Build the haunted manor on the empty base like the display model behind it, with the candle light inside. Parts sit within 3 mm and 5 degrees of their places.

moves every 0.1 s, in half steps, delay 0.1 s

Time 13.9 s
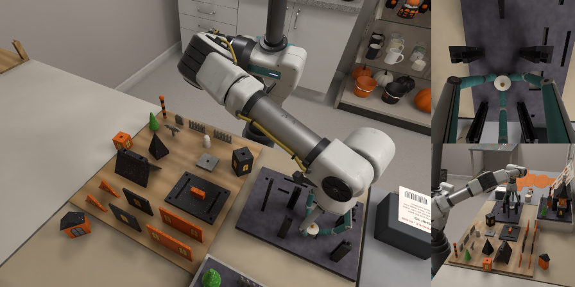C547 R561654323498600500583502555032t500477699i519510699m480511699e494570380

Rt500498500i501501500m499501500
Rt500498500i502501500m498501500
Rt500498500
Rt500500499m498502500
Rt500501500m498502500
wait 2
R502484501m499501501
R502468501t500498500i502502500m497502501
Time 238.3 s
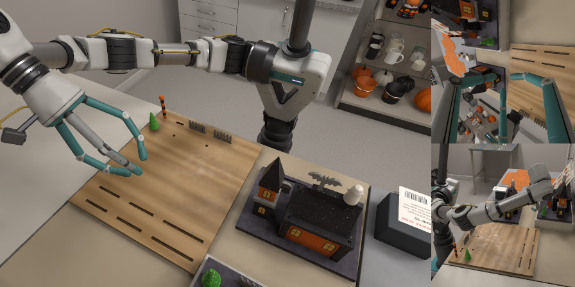C547 R457594329559579482460548578033t500477699i520511699m480511699e434582415

R318488652490518502500e459494637
R329496663490518501500e463502639
R347502667489518499500e469510636
R370510663489516497500e479520627
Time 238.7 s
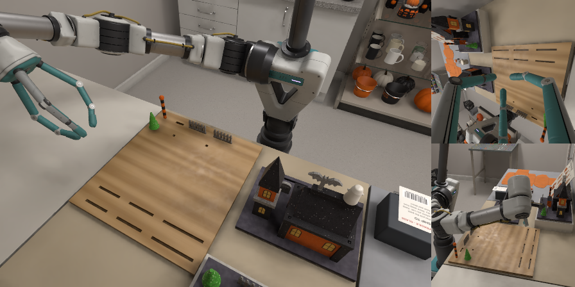C547 R426592353556578471468552579033t500477699i520511699m480511699e426581438

R393514647489512497500e487522609
R417516627491510496500e491524587
R441514600493508498500e497520567
R464512567495506497500e498514542
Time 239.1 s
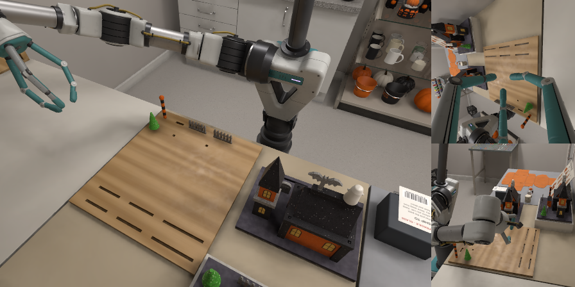C547 R407595376555574462476558578033t500477699i520511699m480511699e422584459

R485506537
R498500515
hold
hold
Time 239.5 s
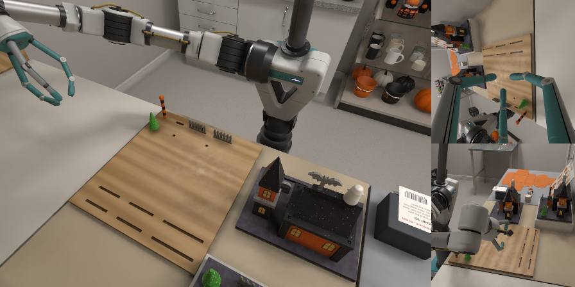C547 R403596382555573459478560577033t500477699i520511699m480511699e422586465

hold
R502500501
R501504504500498500500
R500512508498496500500
R497520513496496501500
R494530518492494500500
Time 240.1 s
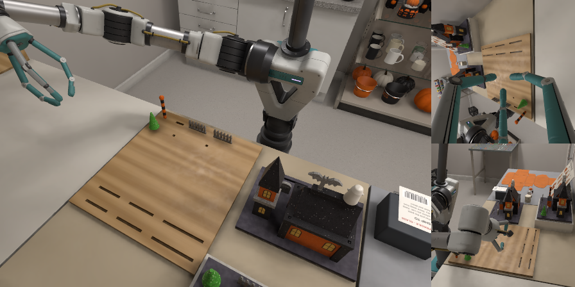C547 R403597383556573460477560577033t500477699i520511699m480511699e422586465

R490540525490492501500e495536514
R488548532488490501500e495542520
R484556541488488503500e498546525
R482562550485488504500e499548535
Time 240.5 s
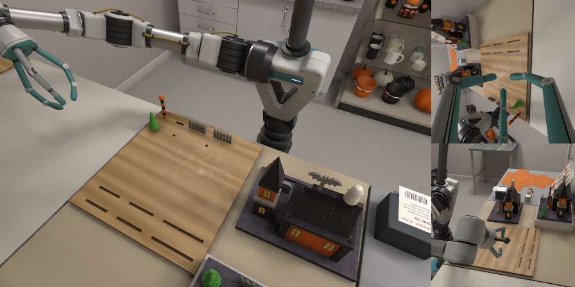C547 R401602385557571459475563574033t500477699i520511699m480511699e421591469

R482566560483486506500e501548543
R481568569481486507500e505548550
R481568579482486509500e511544557
R481566587483486513500e513540561
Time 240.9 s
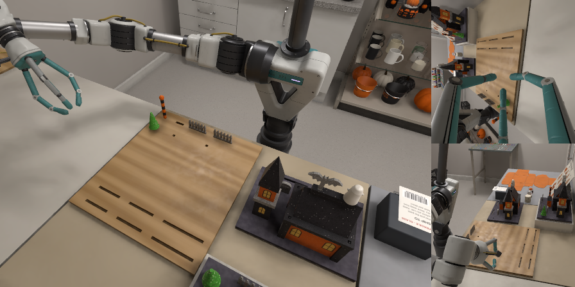C547 R397614395559568457467569564033t500477699i520511699m480511699e422599477

R482562598484486517500e519532567
R484556605483486521500e523524575
R486546613483486523500
R487534619486484526500
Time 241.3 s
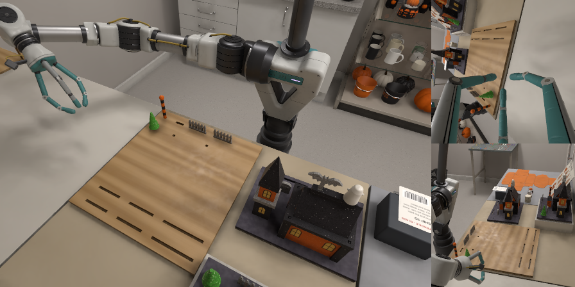C547 R393625410556569454456572554033t500477699i520511699m480511699e425605490

R490522622489484530500
R494510621492482533500
R497498616497482536500
R497490610505486534500e546436567
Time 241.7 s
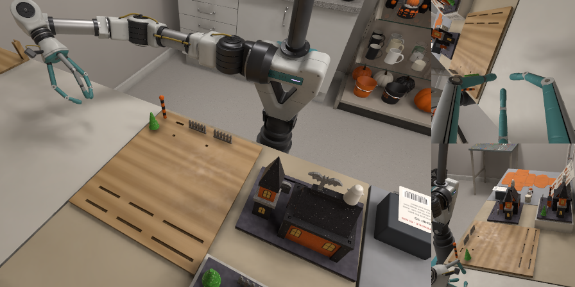C547 R390631430549573453441568544033t500477699i520511699m480511699e431606504

R496486596516496529500e548414560
R494486588527510524500e551392555
R489476585536520526500e554382548
R487468578542528526500e550380535
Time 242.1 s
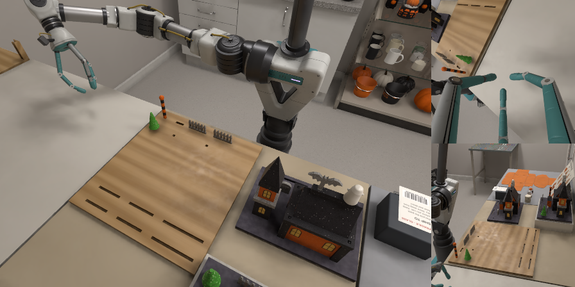C547 R388632445540581457430557543033t500477699i520512699m480511699e437600514

R490466558543530522500e541392516
R491472537537528517500e531412500
R489472528534524518500e525420492
R491468521530522519500e521426486
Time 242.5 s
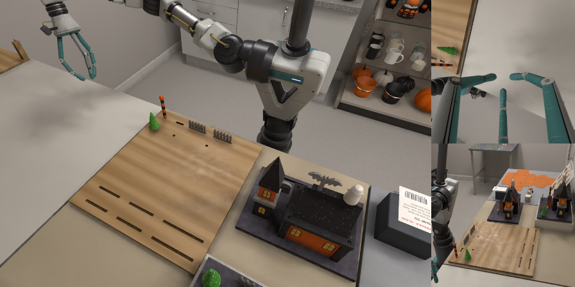C547 R385628457523593473433535565033t500477699i520512699m480511699e446581519

R493468512527518518500e518432481
R495470503525516516500e514438476
R496472499522512515500e511444472
R495474497520510513500e508452473
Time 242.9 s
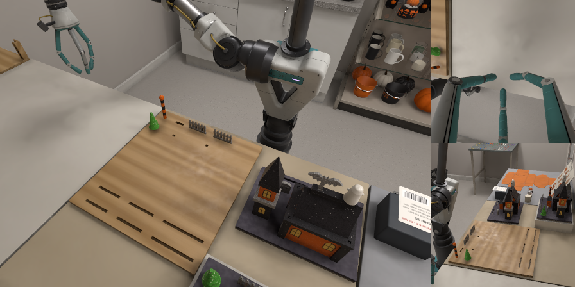C547 R382624461511599487438517577033t500477699i520512699m480511699e450568517

R497478495516508513500e506460476
R499482494513506511500e503468479
R500486494510504508500e501478481
R501490496508502506500
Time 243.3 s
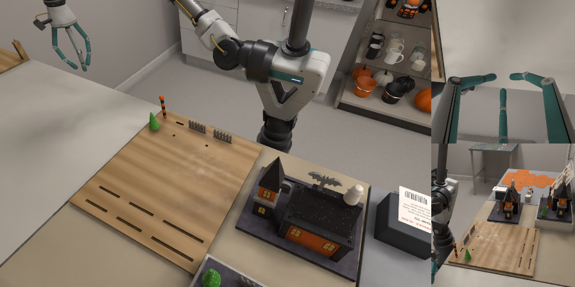C547 R380620460503600497441504581033t500477699i520512699m480511699e452560513

R501492498
hold
hold
hold
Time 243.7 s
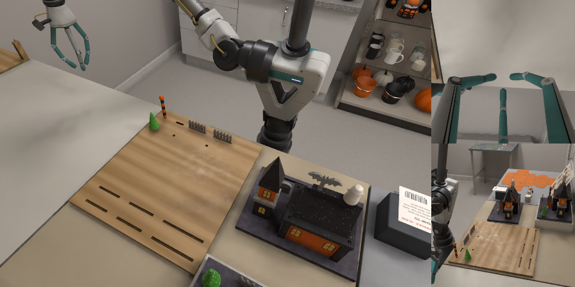C547 R380619460500600500442500582033t500477699i520512699m480511699e453557512

B499503502
B494511507
B488523515
B481535523
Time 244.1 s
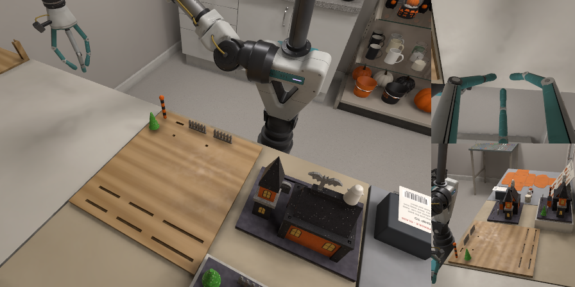C547 R381620458501600500441500581033t500477699i520512699m480511699e455557511

B476544530
B471551535
B469555538
B468556540
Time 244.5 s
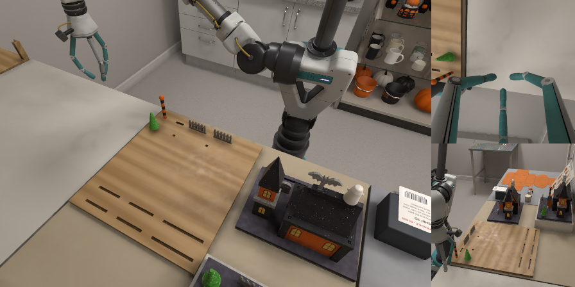C547 R406619441500600500434500575033t500477699i520512699m480511699e471556502

B468554539
B470551536
B474545531
B480536526
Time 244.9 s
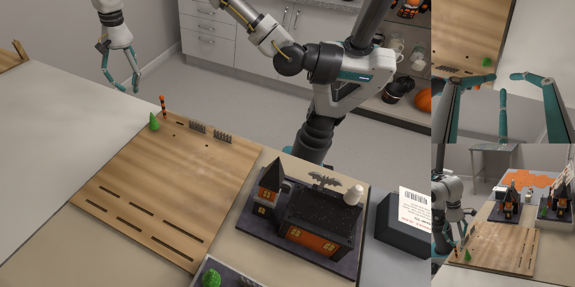C547 R435618424500600500426499567033t500477699i520512699m480511699e492557492

B486525519
B492514510
hold
hold
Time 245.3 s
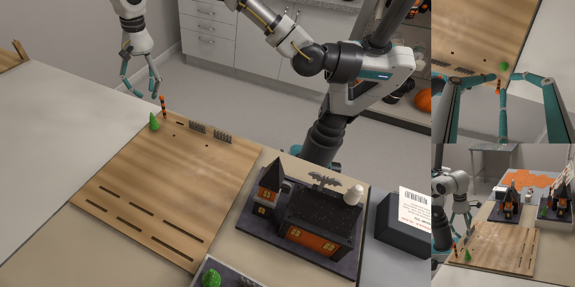C547 R447619418500600500423499564033t500477699i520512699m480511699e503558487

hold
hold
hold
hold
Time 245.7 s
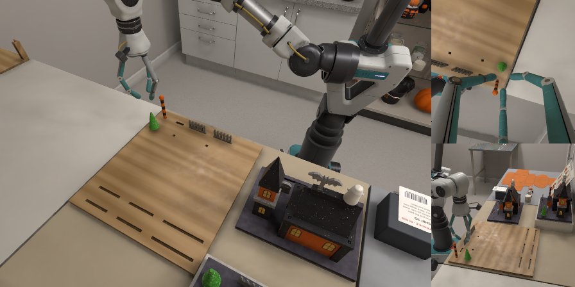C547 R445620418500600500423500564033t500477699i520512699m480511699e503558487

hold
hold
hold
hold
R502494501500516500500t500495500i505503500m495503500
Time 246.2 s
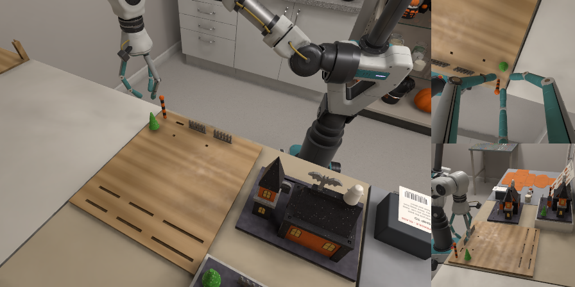C547 R446619418500600500423500564033t500477699i520512699m480511699e504557487

R502494501500536500500
R502508500500562500500t500496500
R502526500500580500500
R502542500498590500500
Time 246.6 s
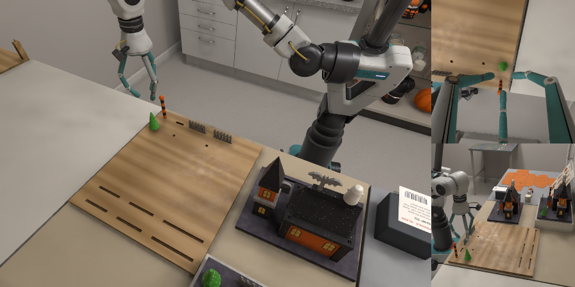C547 R446620418500600500439500579044t500472699i525514699m476514699e504556487

R502552500500592502500
R502554500499580502500
R502552500500564500500
R502536501500538500500
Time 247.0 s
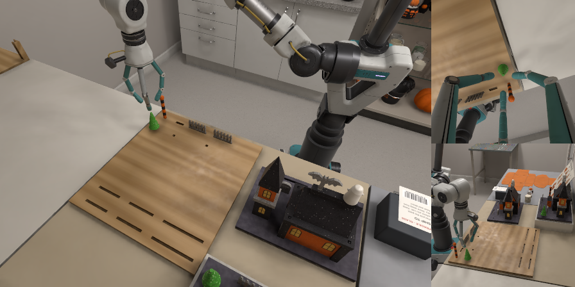C547 R446627418500600500480500598044t500472699i525514699m475514699e505555487

R502516501500518500500
hold
hold
hold
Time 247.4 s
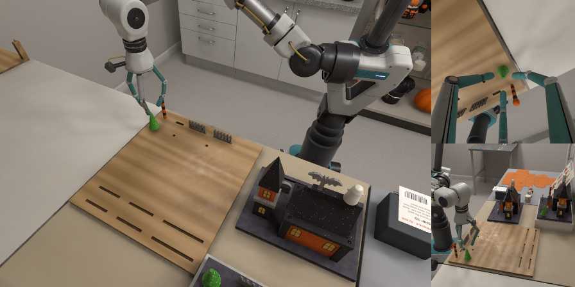C547 R446632418500600500496500600044t500472699i525514699m475514699e505555486

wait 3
R504496501
hold
hold
R502520500498502500500
R502544500
R502568501
R502578501t500503500i498499500m502499500
